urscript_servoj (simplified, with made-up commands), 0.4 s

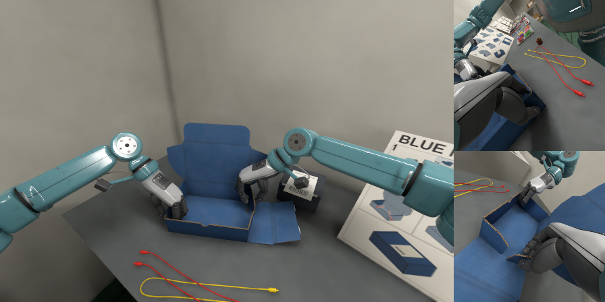R joints 103 18 -91 68 112 -58 -40, 604 -6 849, 0 0 -100, 12 99 0, 14, tips 16 31 125, 21 59 126, 4 60 125. L joints 79 47 -59 89 106 -85 -63, 520 203 831, -3 0 -100, 18 98 -1, 2, tips 17 -34 123, 21 -52 124, 4 -50 122. Torso joints 170. Base. Head 8 31. Camera 218 12 1245, 85 11 -52, 13 -99 0
right: servoj([1.7916, 0.3167, -1.5819, 1.1905, 1.9477, -1.0067, -0.7059])
right: rq_move(217)
right: set_thumb([0.016, 0.031, 0.125])
right: set_index([0.021, 0.059, 0.126])
right: set_middle([0.004, 0.060, 0.125])
left: servoj([1.3838, 0.8125, -1.0333, 1.5476, 1.8579, -1.4849, -1.0922])
left: rq_move(249)
left: set_thumb([0.017, -0.034, 0.123])
left: set_index([0.021, -0.052, 0.124])
left: set_middle([0.004, -0.050, 0.122])
set_torso([0.170])
set_base([0.000, 0.000, 0.0000])
set_head([0.1348, 0.5474])

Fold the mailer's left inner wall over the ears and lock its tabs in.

right: servoj([1.7895, 0.3029, -1.5799, 1.1727, 1.9484, -1.0095, -0.7095])
right: rq_move(255)
right: set_thumb([0.015, 0.038, 0.125])
right: set_index([0.021, 0.052, 0.126])
right: set_middle([0.004, 0.052, 0.125])
left: servoj([1.3639, 0.8060, -1.0445, 1.5329, 1.8499, -1.4757, -1.1127])
left: rq_move(254)
left: set_thumb([0.018, -0.061, 0.111])
left: set_index([0.019, -0.033, 0.115])
left: set_middle([0.004, -0.046, 0.120])
set_torso([0.169])
set_base([0.000, 0.000, -0.0004])
